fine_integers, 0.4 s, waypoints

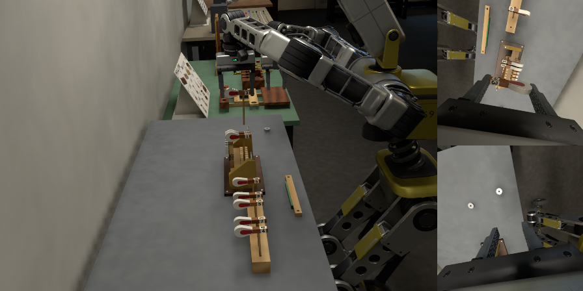R 330 -325 1002, 0 0 -100, -100 -6 0, 48. L 463 8 1096, -1 1 -100, 100 7 -1, 79. Base. Camera 404 1253 1522, 9 -90 -43, -100 -7 -6
32988,-32500,100217,22847,-21558,61,4789,46272,842,109556,-21376,-22837,30,7858,0,0,0

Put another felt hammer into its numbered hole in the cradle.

33003,-32468,100219,22850,-21559,48,4789,46730,-1170,104996,-21441,-22893,-66,6657,24,1,0
